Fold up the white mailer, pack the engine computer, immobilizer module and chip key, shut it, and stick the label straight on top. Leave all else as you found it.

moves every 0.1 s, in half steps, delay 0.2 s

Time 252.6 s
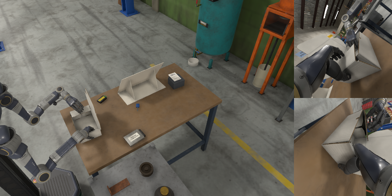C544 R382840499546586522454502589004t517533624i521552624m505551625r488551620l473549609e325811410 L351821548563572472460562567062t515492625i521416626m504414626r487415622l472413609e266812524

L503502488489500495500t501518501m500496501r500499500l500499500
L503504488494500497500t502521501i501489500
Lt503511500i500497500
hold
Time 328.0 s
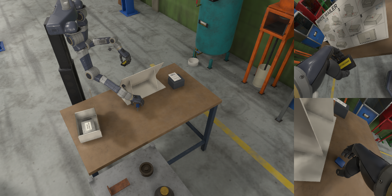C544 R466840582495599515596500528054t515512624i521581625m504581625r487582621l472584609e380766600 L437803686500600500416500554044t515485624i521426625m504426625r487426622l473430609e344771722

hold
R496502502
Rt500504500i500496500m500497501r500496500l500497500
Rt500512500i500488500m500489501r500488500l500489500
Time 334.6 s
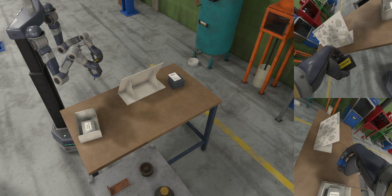C544 R386752578500600500599500516025t514526624i521567626m504566625r487562622l472563610e315761580 L366785672500600500417500556044t515485624i521426625m504426625r487426622l473430609e281771710

B438497498
B443497498
B448497499
B455497499
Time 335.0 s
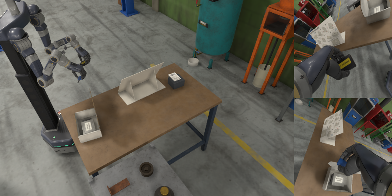C544 R359752572500600500599500515025t514526624i521567626m504566625r487562622l472563610e288761575 L339785667500600500417500556044t515485624i521426625m504426625r487426622l473430609e255771705

B462498499
L502500502 B470499499
B478499499
B487499499
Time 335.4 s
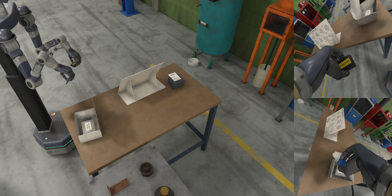C544 R341752569500600500599500515025t514526624i521567626m504566625r487562622l472563610e271761573 L322785664501600500417501556044t515485624i521426625m504426625r487426622l473430609e238770702

B495499500
B499496502
B500489503
Lt501468491m500510497 B499481505
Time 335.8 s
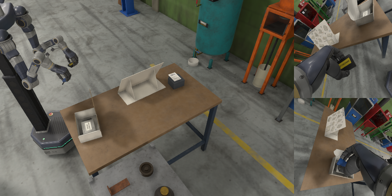C544 R338752569500600500599500515025t514526624i521567626m504566625r487562622l472563610e268761571 L319785664500600500417501556044t515485624i521426625m504426625r487426622l473430609e235770701

B498474507
B497467510
B497461511
B497455513
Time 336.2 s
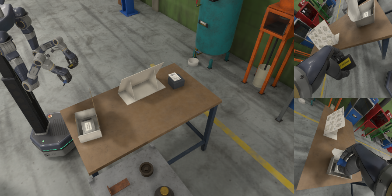C544 R340752561500600500599500517025t514526624i521567626m504566625r487562622l472563610e269761562 L319785655500600499416501554044t515485624i521426625m504426625r487426622l473430609e234771691

Rt501521494 B497450514
B497446516
B497442516
B496439517
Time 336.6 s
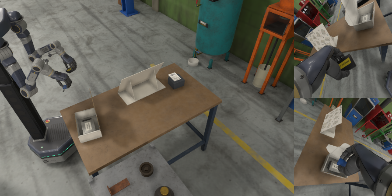C544 R345752545500600500598500521025t515526624i521567626m504566625r487562622l472563610e274761543 L320785638500600500414500551044t515485624i521426625m504426625r487426622l473430609e233771670

B496438518
B496437518
B496436518
B496437518
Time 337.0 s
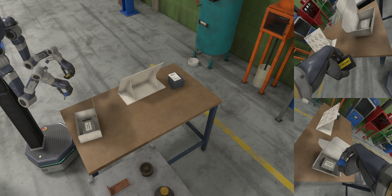C544 R351752524500600500596500526025t515526624i521567626m504566625r487562622l472563610e281761519 L321785616500600500411500546044t515485624i521426625m504426625r487426622l473430609e233771644

B497439518
B497441517
B496445516
B496449514
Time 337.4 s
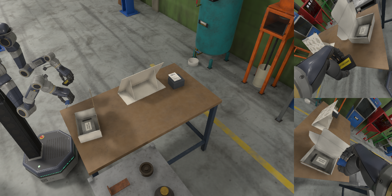C544 R360752505500600500595500532025t515526624i521567626m505566625r487562622l472563610e289761496 L325785595500600500409500541044t515485624i521426625m504426625r487426622l473430609e234770618

B497454513
B498459512
B498465510
B498472508
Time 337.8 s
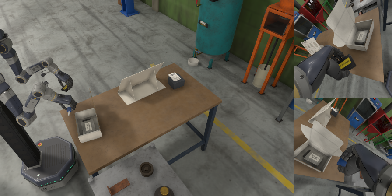C544 R366752490500600500593500535025t515526624i521567626m504566625r487562622l472563610e296761478 L327785579500600500407500538044t515485624i521426625m504426625r487426622l473430609e236771598

B498480506
B499487504
B500494502
hold
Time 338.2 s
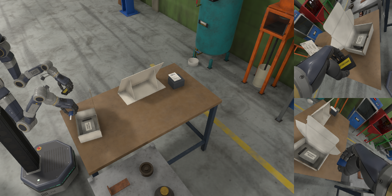C544 R369752483500600500593500537025t515526624i521567626m504566625r487562622l472563610e299761470 L329785571500600500407500536044t515485624i521426625m504426625r487426622l473430609e237771589

hold
hold
hold
hold
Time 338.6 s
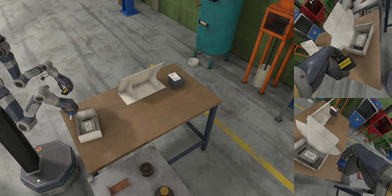C544 R369752484500600500593500537025t515526624i521567626m505566625r487562622l472563610e300761470 L329785572500600500407500536044t515485624i521426625m504426625r487426622l473430609e238771589

hold
hold
hold
hold
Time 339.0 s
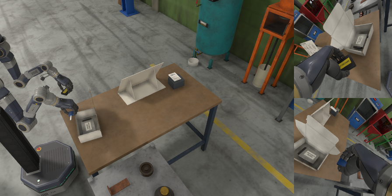C544 R369752483500600500593500537025t515526624i521567626m505566625r487562622l472563610e300761470 L329785571500600500407500536044t515485624i521426625m504426625r487426622l473430609e238771589

R498504502t502520495i500487497r501494498e500506500 L498504502e502506500
R496516500e500518500 L498518500e502518500
R496532500e500532500 L496532500e502532500
R498544500e498542502 L496544500t500468492e498540500
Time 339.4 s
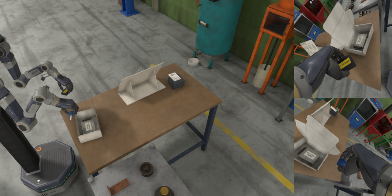C544 R369754483500600500593500537025t516526624i521567626m505565625r488562622l472563610e299763470 L329787571500600500407500536044t515485624i521426625m504426625r487426622l473430609e237772589

R498550502e494546503 L498550502e496542500
R498544502e498542502 L498544502e500542500
R498540502e500542500 L498540502e502542500
R496540500e500542500 L498540500e502542500
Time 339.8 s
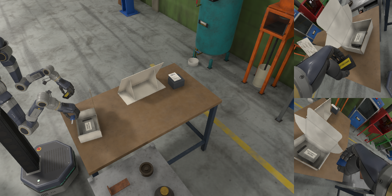C544 R369765483500600500593500537025t516526625i521567626m505565625r488562621l472563610e298773470 L329798571500600500407500536044t515485624i521426625m504426625r487426622l473430609e237781589

R496540500e500542500 L498540500e502542500
R498538500e502540500 L498538500e502542500
R498536502e504540500 L498538502e502540500
R498534502e504538498 L498536502e504540500
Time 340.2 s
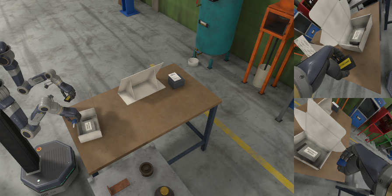C544 R369774483500600500593500537025t516526625i521567626m505565625r488562621l472563610e298782470 L329807571500600500407500536044t515485624i521426625m504426625r487425622l473430609e237790589

R498524502t500520494i500487496e511534495 L496526502e508540501
R496510502e509518495 L496510500e508524501
hold
R498498500 L498498500
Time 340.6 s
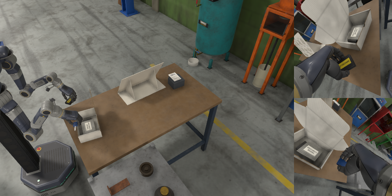C544 R369779484500600500593500537025t516526624i522566626m505565625r488562621l472563610e300789470 L329813572500600500407500536044t515485624i521426625m504426625r487425622l473430609e238798589

hold
hold
L530498471500494500500
L560496441500486500500
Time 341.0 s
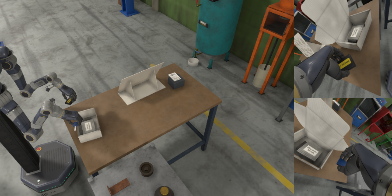C544 R369779483500600500593500537025t516526624i522566626m505565625r488562622l472563610e300788470 L329812571500600500407500536044t515485624i521426625m504426625r487425622l473430609e238798589

R498500500 L573494428500484500500
L573494428500484500500
L571494428500484498500
L571494428500482498500
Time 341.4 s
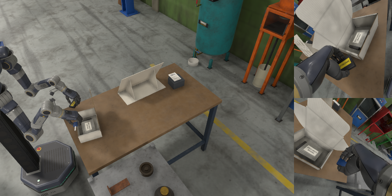C544 R370779483500600500593500537025t516526624i522566626m505565625r488562622l472563610e300788470 L344812557499600500403499525044t515485624i521426625m504426625r487425622l473430609e254795588

L569496428500482498500
L567500430500484498500
L556524434498488498500
L543550443
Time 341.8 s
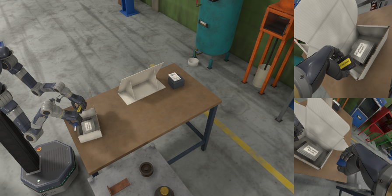C544 R369779483500600500593500537025t516526624i522566626m505565625r488562622l472563610e300788470 L359812541499600501401499513044t515485624i521426625m504426625r487425622l473430609e270788582

L523568460
L508572481
L501564494
L498552500
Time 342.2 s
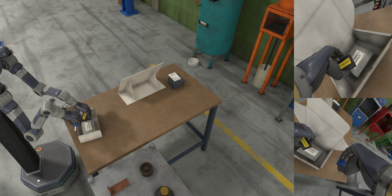C544 R369779483500600500593500537025t516526624i522566626m505565625r488562622l472563610e300788470 L366825532500600500401500511044t515485624i521426625m504426625r487425622l473430609e274785578

L496538502
L496528502500498500500
L498514502
L498502502t501475495i500513498m500508498r500502500
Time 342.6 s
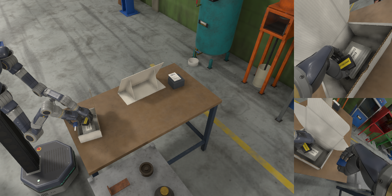C544 R369779483500600500593500537025t516526624i522566626m505565625r488562622l472563610e300788470 L366834532500600500401500510044t515485624i521426625m504426625r487425622l473430609e273786578

Lt500491499i500504499m500503499r500501500
Lt500501500i500499500m500499500r500499500l500499500
Lt500502500i500498500m500498500r500498500l500497500
Lt500503500i500497500m500497500r500497500l500496500
Lt500503500i500496500m500496500r500496500l500495500
Lt500507500i500492500m500492500r500491500l500485500
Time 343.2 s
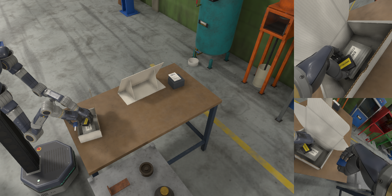C544 R369779483500600500593500537025t516526624i522566626m505565625r488562622l472563610e300788470 L366835532500600500400500510049t515488624i521424625m504424625r487424622l473428609e273786578

Lt500504500i500493500m500493500
hold
Lt500499500
Ll500499500
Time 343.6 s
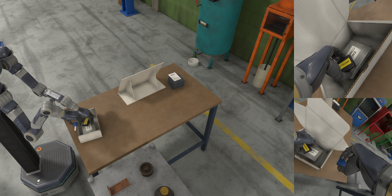C544 R369779483500600500593500537025t516526624i522566626m505565625r488562622l472563610e300788470 L366835532500600500400500510062t515493624i521416625m504416625r487415622l473413609e273786578

Lr501500500
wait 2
L498478502
L498454502
L496436503
L494430503
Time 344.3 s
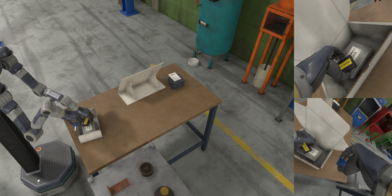C544 R369779483500600500593500537025t516526624i522566626m505565625r488562622l472563610e300788470 L366830532500600500400500510062t515492624i521415625m504415625r488414622l473412609e273786578

L495426505
R497504506 L493428509498500500500t500495500i500504500m500504500r500504500l500504500
R500532532504502500500 L484444534488494499500t500488500i500512500m500512500r500512500l500512500
R501562561508504503500 L476464562478486497500t500488500i500512500m500512500r500512500l500511500
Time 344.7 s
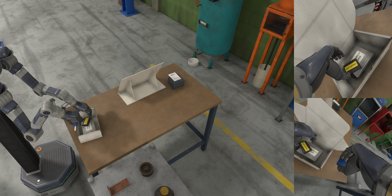C544 R369780484500600500593500537025t516526624i522566626m505565625r488562622l472563610e299789470 L365815533500600499400501510060t515491624i521416625m504416625r488415622l473413609e275785578

R501576575508504503500 L472474577474482497500t500489500i500511500m500511500r500511500l500510500
R501578577508502503500 L470476577474480497500t500497500i500505500m500505500r500505500l500504500
R503578573508504501500 L473478573474480499500t500497500i500503500m500503500r500503500l500503500
R503580571508504501500t499520494r500495497 L479478572474482499500i500502500
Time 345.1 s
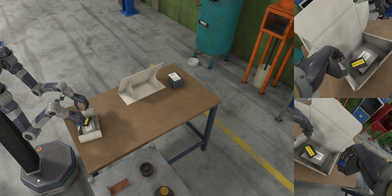C544 R370795498497600506594501535025t516526624i522566626m505565625r488562622l472563610e290794477 L360808547504598482400504497033t515478624i521430626m504430625r488429622l473427609e265791584

R502584563508502501500 L485478575474482497500t501489498i500507499m500504499
R501588555506502501500 L491478575472482497500t500498500i500499500m501500500
R502590536r501496498 L497478576472482497500i500498500m500499500
R502588520 L502478579474482497500
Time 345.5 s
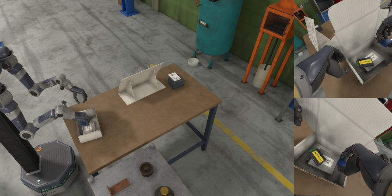C544 R371814512496599511594500533025t515526624i522566626m505565625r487562621l472563610e281796482 L357803562510592463402503482023t515472624i521434625m504432625r488430622l473428609e258794588

R501574508 L506480579474482497500t500502500
R498558502 L507480571476482497500
R498542498t501520494r500496499 L505488543484488498500
R498528498 L500494514
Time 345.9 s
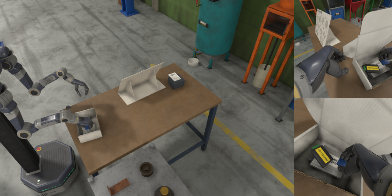C544 R372831515496599512594500533025t515526624i522566626m505565625r488563621l472563610e276797484 L359798578518583447405501469030t515475624i521431625m504431625r488430622l473428609e256794590

R498514498
Rt501515496i499491497r500497499
Rt500505499i500497499m500499500r500499499
Rt500499500i500501500m500501500r500501500l500501500
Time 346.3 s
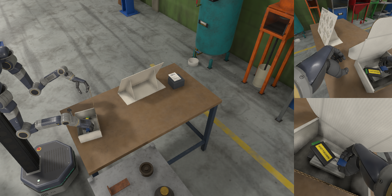C544 R372835515496599512594500533025t515526624i522566626m505565625r487563621l472563610e275797484 L359798580519582446406500467030t515476624i521431625m504431625r488430622l473428609e257794590

Rt500498500i500502500m500502500r500502500l500503500 L498500500
Rt500497500i500503500m500504500r500503500l500504500
Rt500496500i500504500m500505500r500504500l500505500
Rt500493500i500508500m500510500r500511500l500512500
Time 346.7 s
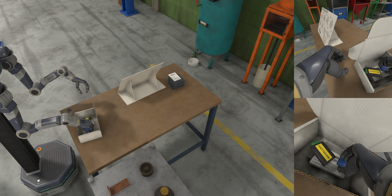C544 R372835515496599512594500533030t515523624i522569626m505568625r487565621l472566610e275797484 L359798580519582446406500467030t515476624i521431625m504431625r488430622l473428609e257794590

Rt500495500m500509500l500512500
Ri499504500m500505500
Rr500502501
hold
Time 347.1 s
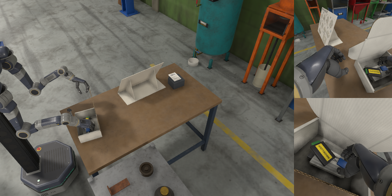C544 R372835515496599512594500533045t514517624i522576626m505577625r487576621l472579610e275797484 L359798580519582446406500467030t515476624i521431625m504431625r488430622l473428609e257794590

hold
Rt501501500
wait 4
R500498500
hold
Rm499499500
R498500500
hold
R498496500 L494496499502500498500t500505500i500495500m500496500r500495500l500496500
R498478500 L485480492511496489500t500513500i500487500m500487500r500488500l500490500
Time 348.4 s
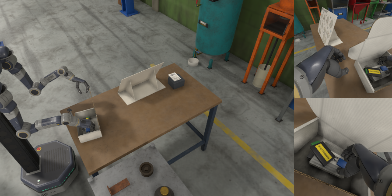C544 R372835515496599512594500533044t515518624i521577626m504576625r487576622l472579610e275797484 L359798580519582446406500467030t515476624i521431625m504431625r488430622l473428609e257794590

R498456500 L474462483519492480500t500520500i500480500m500481500r500480500l500484500
R496436500496500500500 L469454476523490477500t500524500i500476500m500476500r500480501l500481497
R494426499494500499500 L471456472523490475500t500518500i500484500m500483500r500483499l500487496
R492424501494500497500 L478464465523492475500i500492500r500490499l499491496
